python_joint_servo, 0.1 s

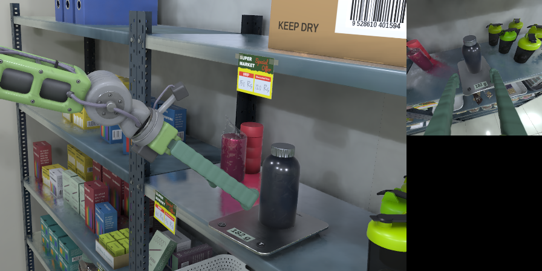R joints -21 -18 124 8 21 -9, 571 214 1503, 72 34 -61, 42 -91 0, 104. Torso joints 172. Camera 445 -664 1844, 7 96 -26, 100 -6 4
arm.servo_j([-0.374, -0.309, 2.164, 0.138, 0.371, -0.164])
arm.gripper.move(0.104)
torso.move(0.172)

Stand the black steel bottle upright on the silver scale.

arm.servo_j([-0.372, -0.318, 2.163, 0.137, 0.389, -0.164])
